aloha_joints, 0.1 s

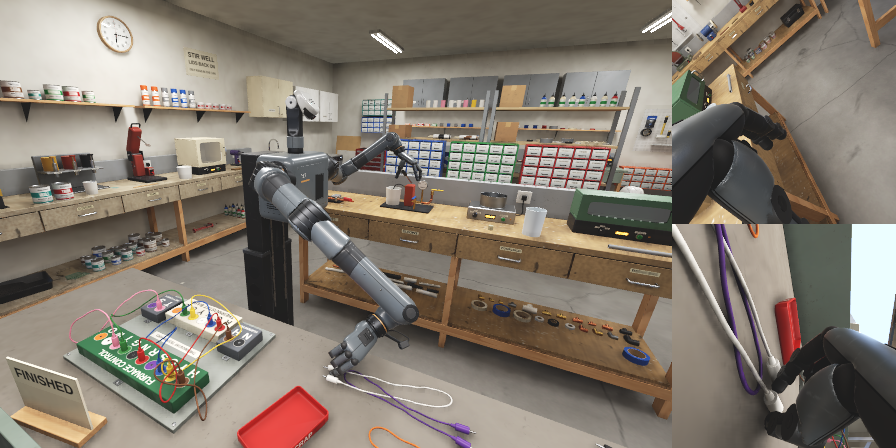R joints 70 44 -112 51 -103 102 -80, 460 -419 19, -67 -20 -71, 6 -97 22, 9, tips 17 29 123, 25 64 125, 6 44 75, -13 40 66. L joints -30 64 65 106 86 -92 -12, 332 636 358, 0 0 -100, -100 0 0, 96, tips 17 13 122, 29 -106 123, 6 -107 125, -18 -107 121. Torso joints 757. Base. Camera 757 -995 634, -44 84 -32, 88 47 2
[-0.525, 1.124, 1.140, 1.856, 1.506, -1.598, -0.217, 1.00, 0.017, 0.013, 0.122, 0.029, -0.106, 0.123, 0.006, -0.107, 0.125, -0.018, -0.107, 0.121, 1.230, 0.770, -1.961, 0.886, -1.793, 1.781, -1.397, 0.09, 0.017, 0.029, 0.123, 0.025, 0.064, 0.125, 0.006, 0.044, 0.075, -0.013, 0.040, 0.066, 0.757, 0.000, 0.000, 0.000]

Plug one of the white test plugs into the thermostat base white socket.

[-0.525, 1.125, 1.140, 1.856, 1.506, -1.598, -0.216, 1.00, 0.017, 0.013, 0.122, 0.029, -0.106, 0.123, 0.006, -0.107, 0.125, -0.018, -0.107, 0.121, 1.220, 0.758, -1.961, 0.867, -1.795, 1.775, -1.400, 0.03, 0.017, 0.033, 0.123, 0.024, 0.059, 0.125, 0.006, 0.044, 0.075, -0.013, 0.041, 0.066, 0.757, 0.000, 0.000, 0.000]
